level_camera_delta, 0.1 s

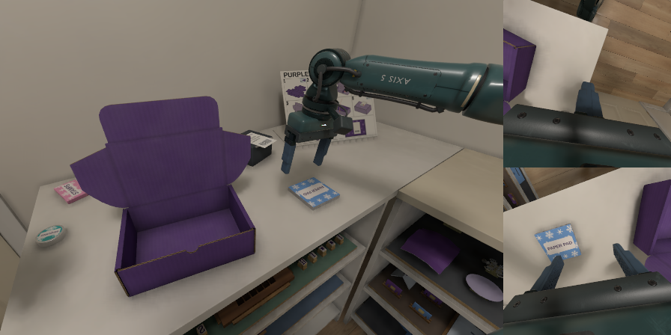R 120 260 445, -11 99 4, -87 -8 -49, 88. L -348 251 139, 0 100 1, -80 1 -60, 0. Base. Camera 393, 0 52 85, 100 0 0

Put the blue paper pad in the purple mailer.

R539512532508498499521 L475497470499494501500 B500500500
